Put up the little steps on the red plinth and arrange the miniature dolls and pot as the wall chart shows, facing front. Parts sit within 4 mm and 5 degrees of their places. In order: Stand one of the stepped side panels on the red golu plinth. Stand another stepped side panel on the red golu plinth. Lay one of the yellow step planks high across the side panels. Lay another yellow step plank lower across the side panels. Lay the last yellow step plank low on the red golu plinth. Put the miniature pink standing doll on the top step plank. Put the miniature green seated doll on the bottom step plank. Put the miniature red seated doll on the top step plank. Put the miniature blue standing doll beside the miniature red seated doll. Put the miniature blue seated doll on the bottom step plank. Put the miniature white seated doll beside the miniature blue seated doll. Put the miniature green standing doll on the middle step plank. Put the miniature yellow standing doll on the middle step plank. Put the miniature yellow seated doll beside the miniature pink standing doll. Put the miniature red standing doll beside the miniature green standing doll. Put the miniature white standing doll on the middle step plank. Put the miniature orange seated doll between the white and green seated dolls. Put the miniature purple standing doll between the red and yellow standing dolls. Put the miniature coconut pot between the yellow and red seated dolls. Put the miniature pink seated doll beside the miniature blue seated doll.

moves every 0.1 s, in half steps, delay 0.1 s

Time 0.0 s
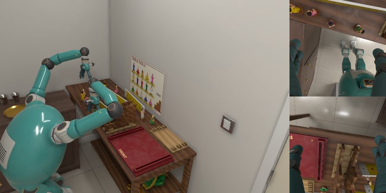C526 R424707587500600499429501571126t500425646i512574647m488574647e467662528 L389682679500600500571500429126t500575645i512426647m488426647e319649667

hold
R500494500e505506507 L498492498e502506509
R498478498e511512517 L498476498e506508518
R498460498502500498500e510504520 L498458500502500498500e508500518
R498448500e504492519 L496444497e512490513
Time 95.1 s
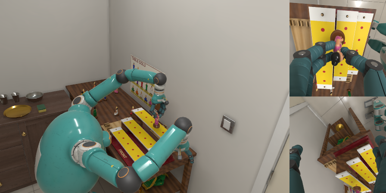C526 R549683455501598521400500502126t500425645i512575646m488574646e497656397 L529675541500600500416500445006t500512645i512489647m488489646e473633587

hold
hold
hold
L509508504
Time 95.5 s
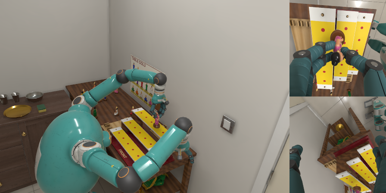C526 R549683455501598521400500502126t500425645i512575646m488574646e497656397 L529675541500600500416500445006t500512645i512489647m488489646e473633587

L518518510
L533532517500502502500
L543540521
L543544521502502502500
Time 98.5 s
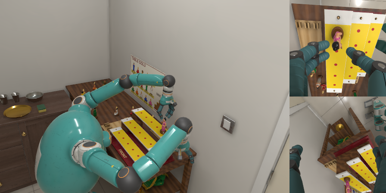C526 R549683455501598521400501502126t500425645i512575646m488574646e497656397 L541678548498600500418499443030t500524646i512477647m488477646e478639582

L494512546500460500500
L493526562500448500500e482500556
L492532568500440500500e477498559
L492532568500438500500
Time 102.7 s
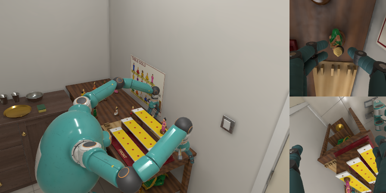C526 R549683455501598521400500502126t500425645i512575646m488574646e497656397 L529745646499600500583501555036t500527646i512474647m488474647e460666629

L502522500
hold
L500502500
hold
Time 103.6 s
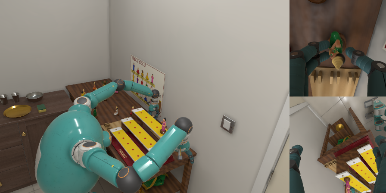C526 R549683455501598521400500502126t500425645i512575646m488574646e497656397 L530749646500600500583500555025t500522646i512479647m488479647e461668629

Lt500494500i500506500m500506500
Lt500494500i500506500m500506500
Lt500494500i500506500m500506500
Lt500499500i500501500m500506500
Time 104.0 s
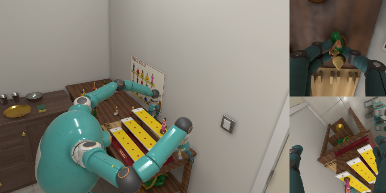C526 R549683455501598521400500502126t500425645i512575646m488574646e497656397 L530749646500600500583500555015t500516646i512484648m488485647e460668629

Lt500496498i500504498m500503499
Lt500492496i500507497m500505497
Lt500488495i500509496m500506496
Lt500491497i500507498m500505498
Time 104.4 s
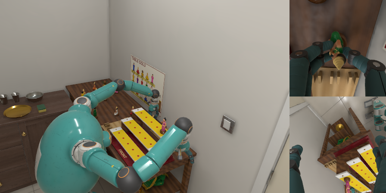C526 R549683455501598521400500502126t500425645i512575646m488574646e497656397 L530749646500600500583500555014t500516646i512485647m488486647e460668629

L500492500
L500476500
L494456499e490468500
L484438497
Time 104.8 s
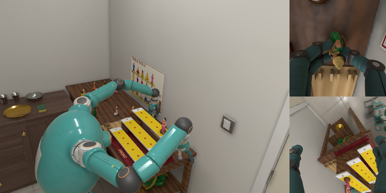C526 R549683455501598521400500502126t500425645i512575646m488574646e497656397 L529744646500600500583500555013t500515646i512484647m488486647e459664629

L462436494500502500500t500491497i500508497m500506498
L433450488500504500500t500490496i500509497m500507498
L411460485500504500500t500489495i500510496m500508497
L403462484498506500500
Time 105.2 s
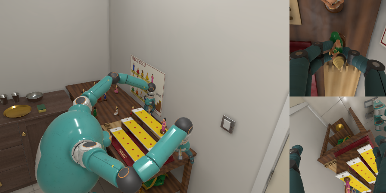C526 R549683455501598521400500502126t500425645i512575646m488574646e497656397 L516733644500600501584499553013t500515646i512485647m488486647e444653635

L402460479498506502500
L403458476500506502500
L408452470500506502500
L414448463500506502500e410490510
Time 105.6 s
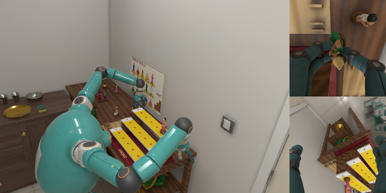C526 R549683455501598521400500502126t500425645i512575646m488574646e497656397 L495723639500600500587499550012t500515645i512485647m488486646e422649640

L420444454500506502500
L427440448500506502500
L432438443498506502500
L437438440498506502500
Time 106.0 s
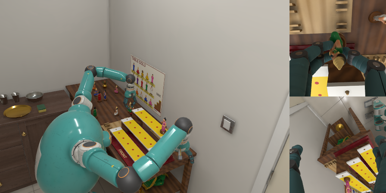C526 R549683455501598521400500502126t500425645i512575646m488574646e497656397 L481712630501600500589499546012t500515645i512485647m488486646e408649641

L443442431500506502500
L456450417500506502500
L475468405500508502500
L497488395498508502500
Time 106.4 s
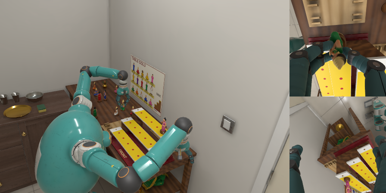C526 R549683455501598521400500502126t500425645i512575646m488574646e497656397 L469701614501600500591499542012t500515645i512485647m488486646e400651641

L514504393498506502500e557448481
L524514395498506502500
L530518396500506500500
L532522396498506500500
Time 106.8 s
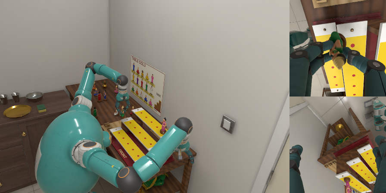C526 R549683455501598521400500502126t500425645i512575646m488574646e498656397 L472702591500600501593500537012t500515645i512485647m488486646e411641638

L534522399498506502500e592448452
L531520402498506502500
L526516417498504500500
L518512444
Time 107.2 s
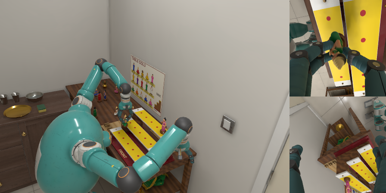C526 R549683455501598521400501502126t500425645i512575646m488574646e497656397 L479707570499600501594500533012t500515645i512485647m488486646e431630627

L510506470498502500500
hold
hold
hold
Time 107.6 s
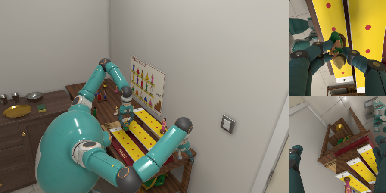C526 R549683455501598521400500502126t500425645i512575646m488574646e497656397 L480708564500600500595500532012t500515645i512485647m488486646e439628622

B498500505
B492500519
B484499537
B477498551
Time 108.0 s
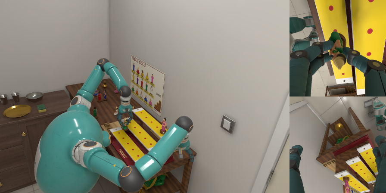C526 R550683461499598521400500497126t500425645i512575646m488574646e500656400 L475708567499600500593501538012t500515645i512485647m488486646e429628622

L494498499500500498500 B474498557
B476498554
B481499543
B489499526
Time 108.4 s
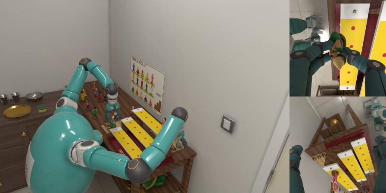C526 R545682478497598521402501481126t500425645i512575646m488574646e507656411 L454708570501600500586500552012t500515645i512485647m488486646e401628618

hold
hold
hold
hold
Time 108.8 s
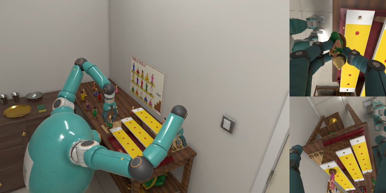C526 R545683480496598521402500480126t500425645i512575646m488574646e508656412 L453708571500600500585500553012t500515645i512485647m488486646e399628618

hold
hold
hold
hold
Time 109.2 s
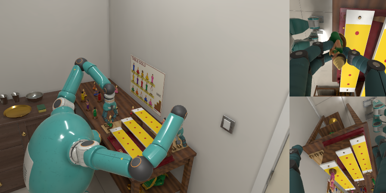C526 R545683480496598521402501480126t500425645i512575646m488574646e507656412 L453708571500600500585500553012t500515645i512485647m488486646e399628618

L507508506
L514518511
L525532518502500498500
L536542524
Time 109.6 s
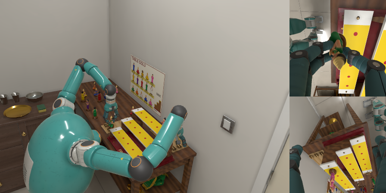C526 R545683480496598521402501480126t500425645i512575646m488574646e507656412 L455711572500600500585500553012t500515645i512485647m488486646e400629618

L539546527503500496500
L537546526
L532542523502502498500
L529538518502502498500
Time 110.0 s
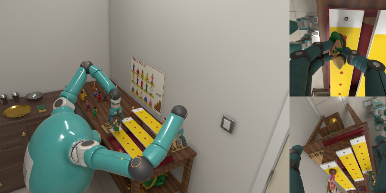C526 R545683480496598521402500480126t500425645i512575646m488574646e507656412 L463721578502600502585498553012t500515645i512485647m488486646e407633619

L518532512
L507528506e513506499
L502522502
L500514500
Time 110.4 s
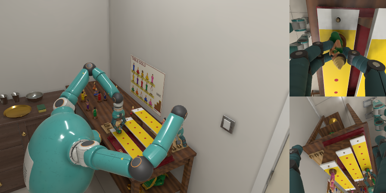C526 R545683480496598521402500480126t500425645i512575646m488574646e508656412 L466729580502600502585497552012t500515645i512485647m488486646e412637620

hold
L500502500
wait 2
Lt500495498i500505498m500504499
Lt500501500i500501500m500501500
Lt500502500i500499500m500498500
L500502500t500502500i500497500m500497500
Lt500503500i500496500m500496500
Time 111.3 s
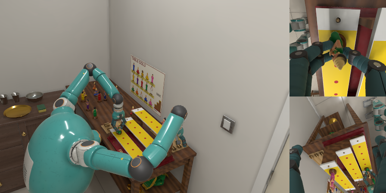C526 R545683480496598521402500480126t500425645i512575646m488574646e507656412 L467729580502600502585497552015t500517645i512484647m488486647e412637620

Lt500506500i500493500m500493500
Lt500506500
Lm500495500
Li500499500
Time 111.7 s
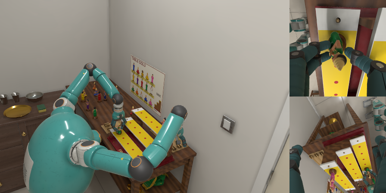C526 R545683480496598521402500480126t500425645i512575646m488574646e508656412 L467729580502600502585497552026t500522645i512478647m488480646e412637620

hold
R500500498498504500500 L500492500
R499502494498510500500 L500478500
R497506485494520499500 L500456500
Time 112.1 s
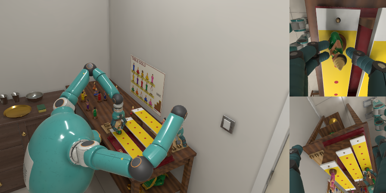C526 R545683480497598520402501482126t500425645i512575646m488574646e507656411 L467728580502600502585497552030t500524645i512477647m488477647e411636620

R496512472490534500500 L500432500
R495516466485544501500 L501426504500504500500
R496518462483550503500 L506434511500512500500
R498518463483552503500 L515450526500526500500
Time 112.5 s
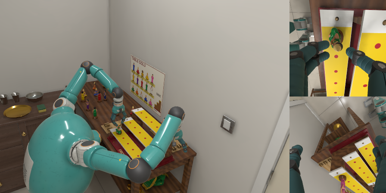C526 R544685474501599514400500504126t500425645i512575646m488574646e505656409 L467716580503600503586496551030t500524645i512477647m488477647e407633619

R497516465485548505500 L527464547500544502500e490506508
R498514471487540505500 L533472558500556502500e496512509
R500510482491526504500 L536474563500562502500
R498506489496514501500 L536474563502564502500
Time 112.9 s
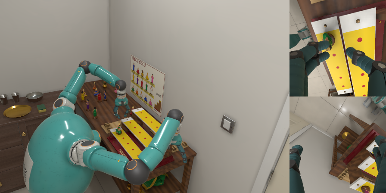C526 R544688467501600502408500538126t500425645i512575646m488574646e504656407 L472707589503600501597497524030t500524645i512477647m488477647e404634621

L536470563502564500500
L534472562502564500500
L536474563502564502500
L536474563502564502500e525510497
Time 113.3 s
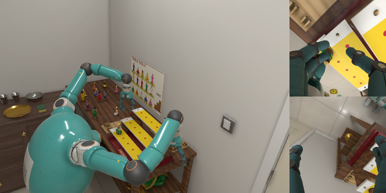C526 R543689465501600500410500544126t500425645i512575646m488574646e504656407 L480700604502600500596498471030t500524645i512477647m488477647e408639623

R502500500 L536472563502564502500e526506493
L534472560502562500500
L533474558502558500500
L527482547502548502500
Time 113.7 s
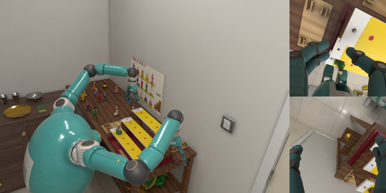C526 R543689465501600500410501544126t500425645i512575646m488574646e503656407 L488695616501600499576499435030t500524645i512477647m488477647e413640622

L518486532502534500500
L511492517502520500500
L503496507
hold
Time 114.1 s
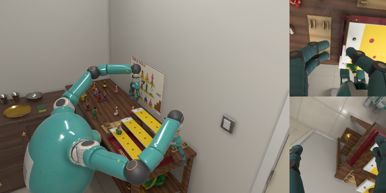C526 R544689465500600500410500544126t500425645i512575646m488574646e504656407 L492692624500600500556500417030t500524645i512477647m488477647e418643620

hold
hold
B501501500
B503505500
B505511500
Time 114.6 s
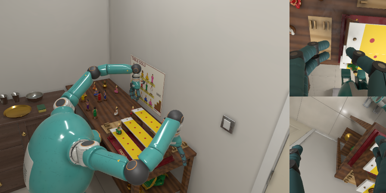C526 R543689465500600500410500544126t500425645i512575646m488574646e504656407 L492691624499600500555501417030t500524645i512477647m488477647e418642620

B508517501
B511522501
B513526501
B515529501
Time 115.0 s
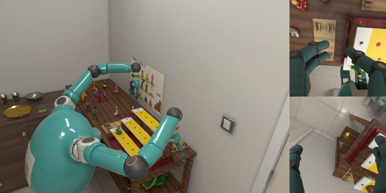C526 R543689474501600500410500544126t500425645i512575646m488574646e503656418 L491691633499600500556501417030t500524645i512477647m488477647e417642631

B517532501
B518534501
B518536501
B518536502
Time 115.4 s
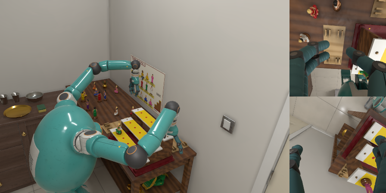C526 R542689491500600500410500543126t500425645i512575646m488574646e502656435 L489692649499600500556501417030t500524645i512477647m488477647e415642648

B518535502
B517533501
B516531501
B514528501
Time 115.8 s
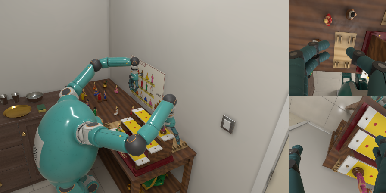C526 R540689507500600500410500543126t500425645i512575646m488574646e501656448 L487692665499600500556500417030t500524645i512477647m488477647e413642660

B512524501
B509519501
B507514501
B504508500
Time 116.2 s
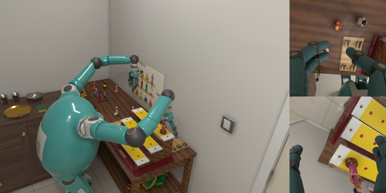C526 R539689519501600500410501543126t500425645i512575646m488574646e500656460 L485692678499600500557500418030t500524645i512477647m488477647e412642672

hold
hold
hold
hold
